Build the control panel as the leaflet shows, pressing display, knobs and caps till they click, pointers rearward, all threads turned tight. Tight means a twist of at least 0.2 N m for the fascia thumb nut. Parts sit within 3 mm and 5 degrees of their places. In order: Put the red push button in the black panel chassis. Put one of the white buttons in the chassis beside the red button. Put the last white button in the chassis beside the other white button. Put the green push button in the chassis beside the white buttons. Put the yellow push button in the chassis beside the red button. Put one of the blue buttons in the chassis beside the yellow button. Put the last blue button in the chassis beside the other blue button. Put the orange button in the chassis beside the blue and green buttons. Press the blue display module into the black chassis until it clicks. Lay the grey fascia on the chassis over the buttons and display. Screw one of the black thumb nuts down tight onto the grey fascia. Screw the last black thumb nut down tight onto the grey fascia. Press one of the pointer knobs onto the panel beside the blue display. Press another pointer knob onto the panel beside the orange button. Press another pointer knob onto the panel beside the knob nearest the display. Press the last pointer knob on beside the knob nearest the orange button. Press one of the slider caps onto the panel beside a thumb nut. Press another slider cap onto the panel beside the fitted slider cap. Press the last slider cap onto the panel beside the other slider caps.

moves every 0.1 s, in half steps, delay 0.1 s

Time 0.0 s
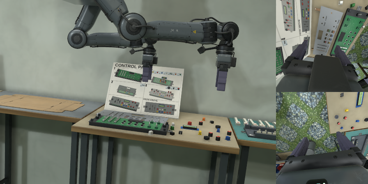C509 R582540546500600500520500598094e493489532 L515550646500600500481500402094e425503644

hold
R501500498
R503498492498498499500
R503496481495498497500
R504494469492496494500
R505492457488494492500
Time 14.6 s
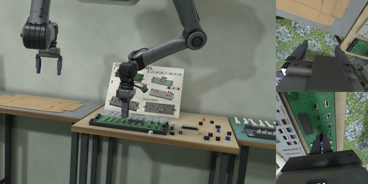C509 R491589602500600500480500402011e563491610 L391550634500600500600500493094e404503545

R502516501
R500520500
R500518500
R500512500
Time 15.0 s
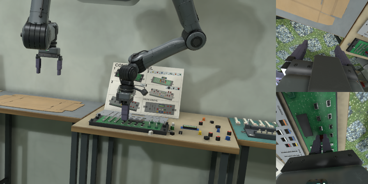C509 R491593602500600500480500402011e563491610 L391550634500600500600500493094e404503545

R502508501
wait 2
R499500502500500500510
R499500502500500500509
hold
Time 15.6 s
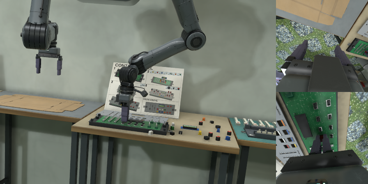C509 R491594602500600500480500402011e562491610 L391550634500600500600500493094e404503545

hold
hold
hold
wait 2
R503484499
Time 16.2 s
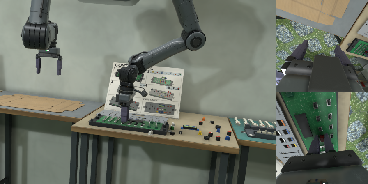C509 R491594603500600500480500402020e562491610 L391550634500600500600500493094e404503545

R504466501500502500508e511490505
R522462507500514500500
R543468515500528500500
R571476519498544499500
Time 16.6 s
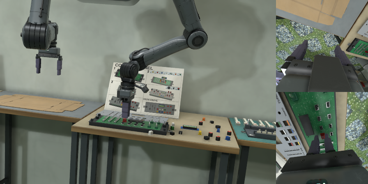C509 R493588604500600500476500403020e566489610 L391550634500600500600500493094e404503545

R590484524498556499500
R598492530500564500500
R600496531500566500500e568450459
R601502529500566500500e559450463
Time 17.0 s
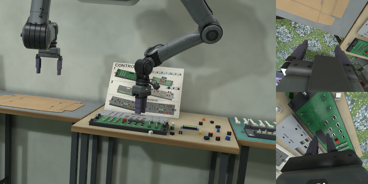C509 R511584609500600500439500421028e581481601 L391550634500600500600500493094e404503545

R601506532500566500500e549454463
R600512531500566500500e541460465
R597516532502564501500e532466471
R586522526500556500500
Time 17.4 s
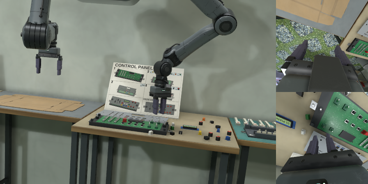C509 R534586616500600500408500461028e592471593 L391550634500600500600500493094e404503545

R573528520500544500500
R546530514501530498500
R527530506501518498500
R509518504
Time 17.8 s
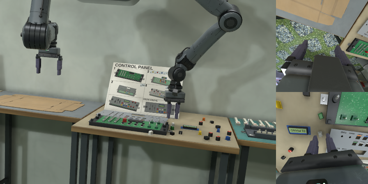C509 R549591620500600500400500493028e595468590 L391550634500600500600500493094e404503545

hold
R500500500500500500500
hold
R499504502
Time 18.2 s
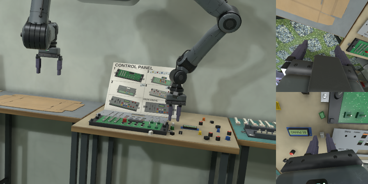C509 R551594621500600500400500499028e594469590 L391550634500600500600500493094e404503545

R499516502500498500500
R500528500500496500500
R498528499
R500520500
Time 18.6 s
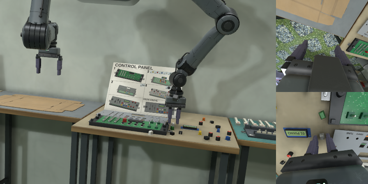C509 R551598621500600500400500497028e593472590 L391550634500600500600500493094e404503545

hold
R500502500
R501500498500500500472
hold
hold
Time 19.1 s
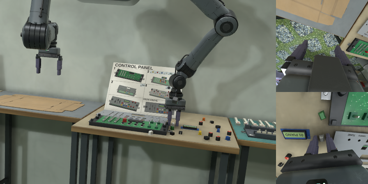C509 R551600621500600500400500497028e592473591 L391550634500600500600500493094e404503545

hold
hold
hold
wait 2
R500486500
